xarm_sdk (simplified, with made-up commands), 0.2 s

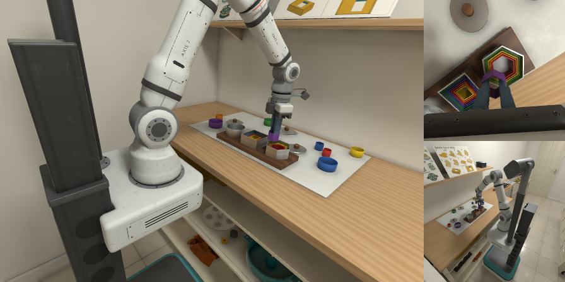R 501 -98 112, -1 0 -100, -50 -87 0, 16. Base. Camera -187 -531 433, 59 68 -43, 77 -64 4
arm.set_servo_cartesian([501.1, -98.2, 112.0, -180.0, 0.3, -29.9])
arm.set_gripper_position(121)
base.move(0.0, 0.0, 0.0)

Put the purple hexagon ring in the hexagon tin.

arm.set_servo_cartesian([504.5, -121.2, 105.8, -180.3, 0.0, -29.8])
arm.set_gripper_position(147)
